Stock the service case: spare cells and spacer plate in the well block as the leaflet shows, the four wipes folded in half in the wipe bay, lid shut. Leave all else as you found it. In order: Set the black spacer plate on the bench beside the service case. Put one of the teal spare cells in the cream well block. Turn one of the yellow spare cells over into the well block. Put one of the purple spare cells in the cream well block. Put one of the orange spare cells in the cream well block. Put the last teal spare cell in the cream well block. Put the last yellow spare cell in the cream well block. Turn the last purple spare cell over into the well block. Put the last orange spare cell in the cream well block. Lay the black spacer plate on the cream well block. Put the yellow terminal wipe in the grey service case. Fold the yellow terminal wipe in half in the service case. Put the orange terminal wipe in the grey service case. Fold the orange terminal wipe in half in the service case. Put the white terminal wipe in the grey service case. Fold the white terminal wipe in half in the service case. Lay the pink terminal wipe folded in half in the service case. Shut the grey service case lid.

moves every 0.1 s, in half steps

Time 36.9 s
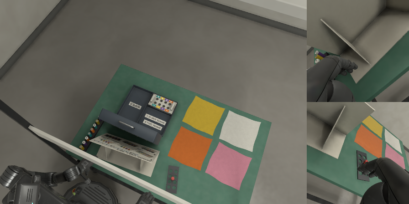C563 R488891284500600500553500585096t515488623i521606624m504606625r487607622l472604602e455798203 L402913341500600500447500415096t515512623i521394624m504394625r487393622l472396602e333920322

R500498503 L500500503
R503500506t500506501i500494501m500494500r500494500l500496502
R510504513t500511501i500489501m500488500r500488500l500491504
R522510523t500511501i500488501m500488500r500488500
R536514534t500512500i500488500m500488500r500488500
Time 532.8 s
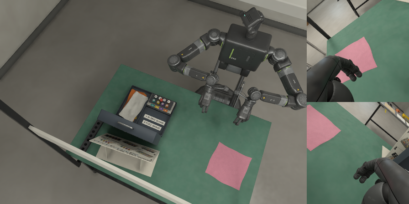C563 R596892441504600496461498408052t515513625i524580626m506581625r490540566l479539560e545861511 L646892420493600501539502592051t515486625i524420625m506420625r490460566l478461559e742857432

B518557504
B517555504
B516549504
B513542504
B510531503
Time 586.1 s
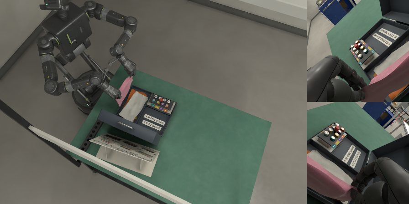C563 R439887459504600499592495460000t516541622i523556624m506557623r489543556l478542551e337856460 L461887504504600496416506555000t512463626i524449626m506448626r490457556l478458551e460853597

R537500449497492497500 L524500456499492499500
R536500454497492497500 L527500459499494499500
R537500461 L530502465497494497500
R537500469500498497500 L531502472
R537502478 L534504478
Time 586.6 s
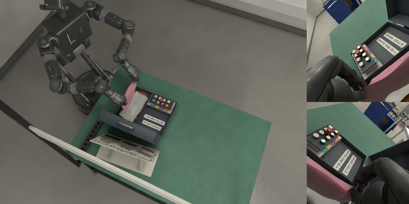C563 R449888447506600499594494465000t517541622i523556624m506557623r489543556l478542551e345856463 L470888493506600495414507550000t512463626i524449626m506448626r490457556l478458551e456853587

R537504481497500497500 L537504481499500496500
R537504481 L537504481
R537504481 L537504481
R537502481497500497500 L537504481499500499500
R537502481 L538504482497500497500e490492479
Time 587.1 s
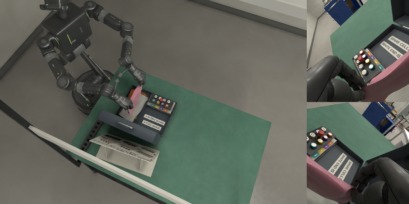C563 R460890441508600497593492465000t517541622i523556624m506557623r489543556l478542551e357854469 L480890487507600495414509550000t512463626i524449626m506448626r490457556l478458551e453852582

R534506483 L534504483
R533506485499500499500 L533506485
R524508488 L524510488499500499500
R517512492497500497500 L517512492
R511516494 L510514496
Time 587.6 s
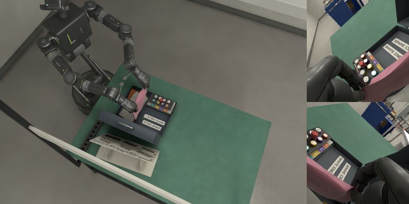C563 R467894437509600496593490466000t517541622i523556624m506557623r489543556l478542551e368852476 L488894483508599494414510550000t512463626i524449626m506448626r490457556l478458551e450852577

R507518499 L509516497497500497500
R506516500500502497500 L507518499
R506516500 L507518499
R506516500499500499500 L506516500
R504512501 L503512500500500497500
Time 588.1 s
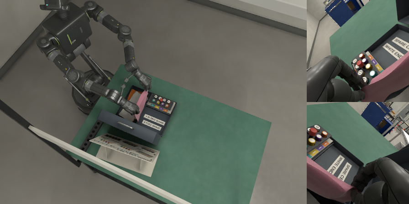C563 R470899436511599496593489465000t517541622i523556624m506557623r489543556l478542551e372852481 L490899482510599493414512550000t512463626i524449626m506448626r490457556l478458551e448854576

R501506501 L503508500
R499502501 L501504501
R497500506 L500500503
hold
hold
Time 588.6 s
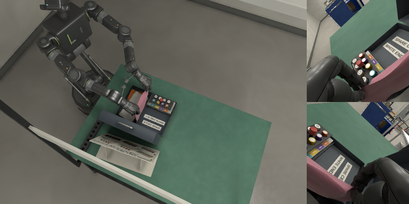C563 R470900436511599496593489465000t517541622i523556624m506557623r489543556l478542551e374852483 L490900481511599493414512550000t512463626i524449626m506448626r490457556l478458551e448855576

hold
hold
hold
hold
L499496504
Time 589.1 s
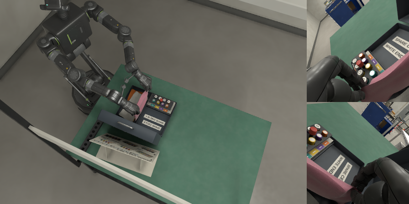C563 R470900436511599496593489465000t517541622i523556624m506557623r489543556l478542551e374852483 L490900481511599493414513550000t512463626i524449626m506448626r490457556l478458551e448855576

hold
hold
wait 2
R496498504 L497498503
R494500503 L496500504
R491502506 L494504506
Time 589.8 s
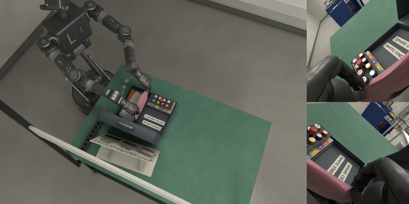C563 R470900436511599496593489465000t517541622i523556624m506557623r489543556l478542551e374852483 L490900482511599493414513550000t512463626i524449626m506448626r490457556l478458551e448855576

R490504507 L494506506
R491508506 L493508504
R493510504 L494510503
R496512504 L497514503
R499512504 L500514503
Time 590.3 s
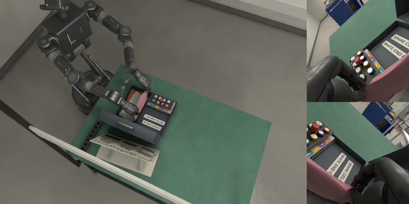C563 R469904436511599496593489465000t517541622i523556624m506557623r489543556l478542551e371855481 L489903482511599493414513550000t512463626i524449626m506448626r490457556l478458551e448857577

R500512506 L500514503
R499514504 L501514501
R499514501 L501514501
R499512501 L500512503
R499508504 L500510503
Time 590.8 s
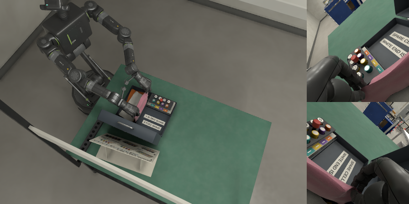C563 R470908436511599496593489465000t517541622i523556624m506557623r489543556l478542551e374855484 L490908482511599493414512550000t512463626i524449626m506448626r490457556l478458551e447859576

R497508503 L501508501
R497504503 L500506503
R496500504
L499498501
hold
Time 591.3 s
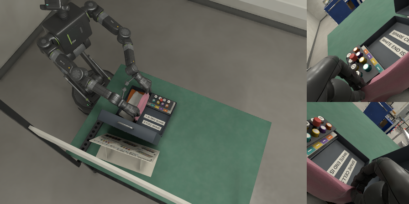C563 R470910436511599496593489465000t517541622i523556624m506557623r489543556l478542551e377854487 L490910482511599493414513550000t512463626i524449626m506448626r490457556l478458551e447860576

R496498504
hold
hold
hold
hold
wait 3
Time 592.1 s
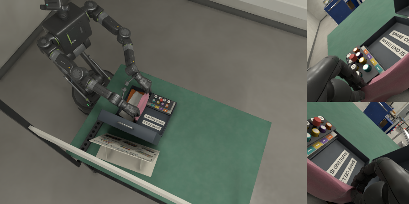C563 R470910436511599496593489465000t517541622i523556624m506557623r489543556l478542551e377854487 L490910482511599493414513550000t512463626i524449626m506448626r490457556l478458551e447860576

R493498504 L499500504
R493500504 L496502504
R491504506 L494504506
R490504507 L494504506
R486506508 L490506507
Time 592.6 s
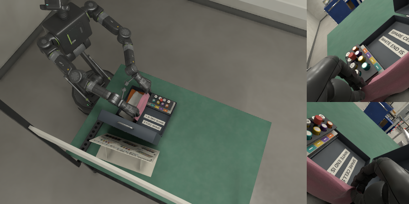C563 R469911436511599496593489465000t517541622i523556624m506557623r489543556l478542551e374857484 L489911482511599493414513550000t512463626i524449626m506448626r490457556l478458551e447861576

R484506510 L487508507
R482508510 L484508510e504502507
R480504511 L482506510
R480504511e469510477 L482504510
R480506511 L480506511
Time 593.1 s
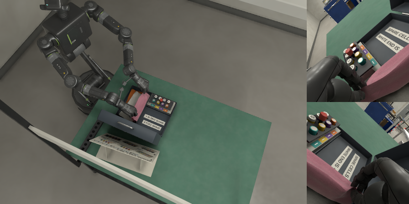C563 R465913438511599496593488465000t517541622i523556624m506556623r489543556l478542551e364863477 L485913484511599493414513550000t512463626i524449626m506448626r490457556l478458551e448862579

R480506511 L480506511
R479508513 L480508511500500503500
R477506511 L480508511
R477508511501500501500 L480508511
R480508511 L480510511
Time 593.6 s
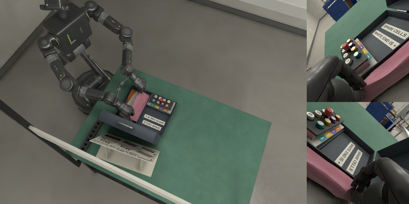C563 R459917441510599496593489465000t517541622i523556624m506557623r489543556l478542551e356866472 L479916487510599493414512550000t512463626i524449626m506448626r490457556l478458551e450865582

R481508513 L482510510501500501500
R480510511501500501500 L482510510
R480510511 L480510511
R482508510 L483510511
R483508511 L484508510
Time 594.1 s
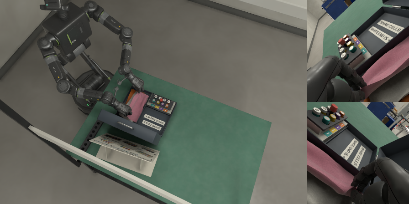C563 R454920443510599497593490465000t517541622i523556624m506556623r489543556l478542551e351869470 L474920489509599494414511550000t512463626i524449626m506448626r490457556l478458551e450867584

R484508510500498503500 L484508510501500501500
R486508508 L486508508
R487508507 L487510507e500500503
R487510507 L487510507499500501500
R489510508 L487508507500500503500
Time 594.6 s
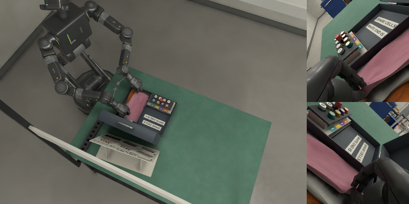C563 R450923445508600497594491466000t517541622i523556624m506556623r489543556l478542551e347871469 L471923490508600494414510550000t512463626i524449626m506448626r490457556l478458551e450868585

R489508508501500501500 L486510508
R489506506 L489508508
R489506506 L493506507
L494502506
R496500504 L496500504
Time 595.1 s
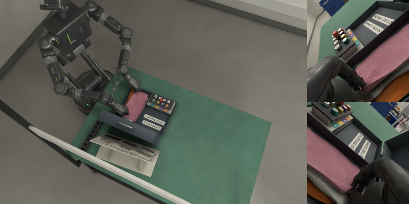C563 R448925446508600498594492466000t517541622i523556624m506556623r489543556l478542551e344872468 L468925492507600495414509550000t512463626i524449626m506448626r490457556l478458551e450870586

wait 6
R501496504
hold
R500498503
hold
L499498501
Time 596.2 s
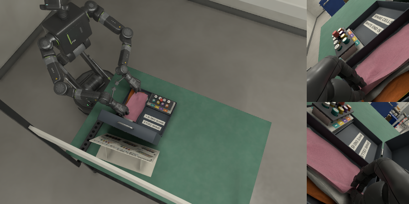C563 R448925446508600498594492466000t517541622i523556624m506556623r489543556l478542551e344872468 L468925492507600495414509550000t512463626i524449626m506448626r490457556l478458551e450870586

Rm500499500
Rt499499500i500501500m500502500r500499502l500499501 Lt504489497i499503499m500502498r500501502l500501501
R497496503t499491502i501507501m500508502r501498507l501498505 Lt503501498i500492500m501492499r500501504l501501503
Rt499485503i501511502m500511502r501498506 Lt503510498i500487499m500486499r500502508l501502507
Rt499486502i500510501r500499504 Lt502513499i500485500m500486499r500501505l500501505
Rm500505500r500500502l500500502 Li499488499m500491500l500501503
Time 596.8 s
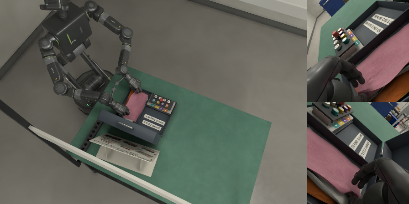C563 R448925446508600498594492466025t515527624i524567625m506567625r490541562l479540556e344872468 L468925492507600495414509550022t515472624i524436626m506434625r490459563l479460557e450870586

R500498503m500502500r500500502 Lt500505500i499494500r500500502l500500502
Ri500501500r500500502l500500502 Lt500501500
Rr500500502 Lr500500502l500500502
R499496504r500500502l500500502 L497496503i500501500r500500502
Rr500500502 L496496504l500500501
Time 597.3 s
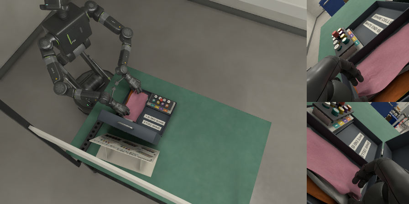C563 R448925446508600498594492466028t515525624i523568625m506568625r490541565l478540558e344872468 L468925492507600495414509550027t515474624i523432625m506432625r490459565l478461559e450870586

R496496504l500499501 L497496506
R494496503l501499501 L497496506
R494496503 L496496504
R496496504 L496496504
R496496504 L496498504
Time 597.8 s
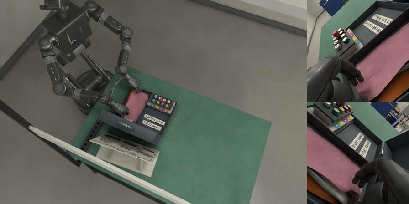C563 R447925447508600498594492466028t515525624i523568625m506568625r490541566l479539560e343872468 L467925492507600495414509550026t515474624i523433625m506432625r490459566l478461559e450870587

R496494504 L496498504
R496496504 L496496504
R497496503
R497496503 L497496503
hold
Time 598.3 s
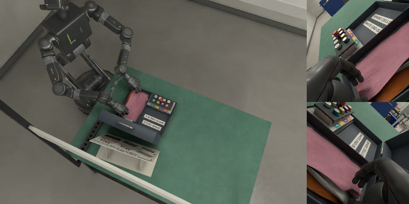C563 R446924447508600498594492466028t515525624i523568625m506568625r490541566l479539560e342872467 L466924493507600495414509550026t515474624i523433625m506432625r490459566l478461559e450870587

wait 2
R499496504
R499494504 L499494504
R496490504 L496490504
R494486506 L494486506
R493482507 L493482507
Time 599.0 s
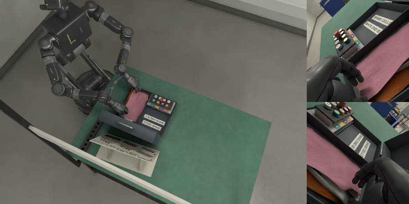C563 R445923448508600498594492466028t515525624i523568625m506568625r490541566l479539560e341872467 L465922493507600495414509550026t515474624i523433625m506432625r490459566l478461559e450870587

R493480507 L494480508
R494476508e497486491 L494478508
R494474508 L494474508501500501500
R494472508500500503500 L494472508
R494468508 L494470508500500503500
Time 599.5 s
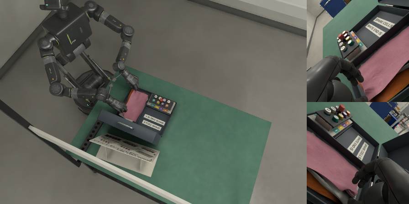C563 R444916449507600498594493466028t515525624i523568625m506568625r490541566l479539560e339869465 L464916495506600495414508550026t515474624i523433625m506432625r490459566l478461559e452868589

R496466507501500501500 L496468507
R496468510501500501500 L497466508501500501500e507480501
R497468511 L497468508e508478503
R498466510500500503500 L497468508501500501500
R497470508 L498472510
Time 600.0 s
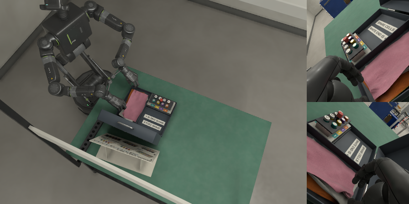C563 R443908451505600498594495465028t515525624i523568625m506568625r490541566l479539560e339865463 L463908497505600496414506550026t515474624i523433625m506432625r490459566l478461559e454863590

R499476507501500501500 L500476508500500503500
R500482506 L499482507
R500486506 L499488504
L500492503
hold
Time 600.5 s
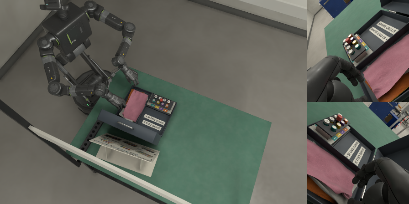C563 R443905452505600499594495465028t515525624i523568625m506568625r490541566l479539560e339864463 L463905497504600496414505550026t515474624i523433625m506432625r490459566l478461559e455862590

hold
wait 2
R494492506500502500500 L496494507
R487486510499504499500 L490490513500502500500
R477478514497506497500 L484480524500504500500
R467470518497508497500 L478472532499506501500
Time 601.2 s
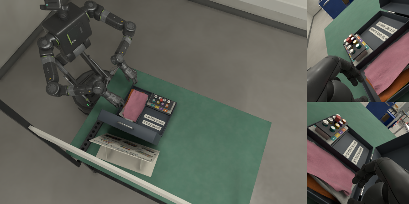C563 R440903453506600498593494463028t515525624i523568625m506568625r490541566l479539560e336864462 L461903500504600496415505552026t515474624i523433625m506432625r490459566l478461559e456861593

R459462524497510497500 L473466541499508501500
R452456528496512496500 L470464546500508503500
R447454526496512496500 L468462548500510503500e517484537
R446454525496514496500 L473464549500510503500e517482540
R446452522496516496500 L480472556500508503500
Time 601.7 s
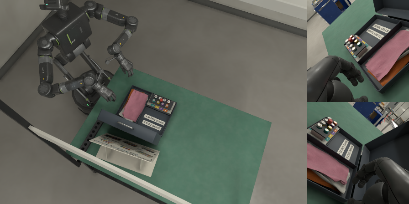C563 R426890460510599493587488452028t515525624i523568625m506568625r490541566l479539560e325861459 L453893513501600495419504559026t515474624i523433625m506432625r490459566l478461559e461858603

R445450518496516496500 L489478564500508503500
R443446511494518494500e459474490 L496484571500508503500
R441446505494520494500 L502490576500506503500
R438444499492520494500 L505494579500506503500
R436444498492522494500 L506494578500508503500
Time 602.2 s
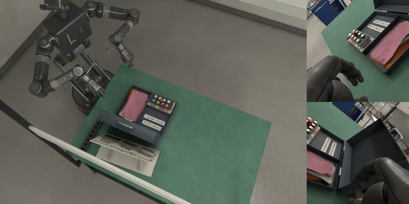C563 R409876461515598484575479438028t515525624i523568625m506568625r490541566l479539560e313855457 L453890533499600494424503564026t515474624i523433625m506432625r490459566l478461559e464858622

R438444499493522493500 L506492578500508500500
R439444498493522493500 L506492578500506500500e495482589
R438444497493522493500 L506494578500506503500
R438446497493522493500 L506494578500506503500
R438444497493522493500 L506494578500506503500
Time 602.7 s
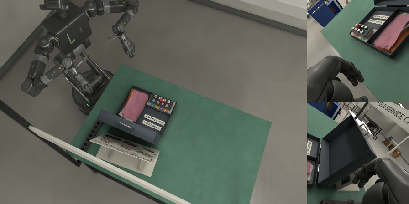C563 R393861459518595474558469425028t515525624i523568625m506568625r490541566l479539560e303849457 L454888554498600494428503569026t515474624i523433625m506432625r490459566l478461559e461854647

R439446498494522494500 L506492575500508503500
R448452498494520494500 L506494569
R456462498494516494500 L505494559500504500500
R470474498497510497500 L502496540500504500500
R482484498499506499500 L503498523
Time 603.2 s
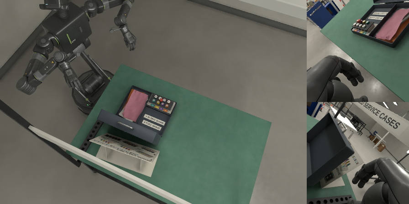C563 R381850459518593468545463419028t515525624i523568625m506568625r490541566l479539560e297845457 L456887570497600494431502572026t515474624i523433625m506432625r490459566l478461559e453848668

L503500511
R500496497
hold
hold
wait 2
R499500499 L501498499
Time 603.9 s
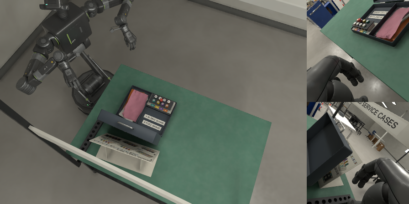C563 R380850458518593467545462419028t515525624i523568625m506568625r490541566l479539560e297844457 L456887570497600494431502572026t515474624i523433625m506432625r490459566l478461559e452848670

R500500497 L501500496
L500500497500502500500
hold
hold
hold
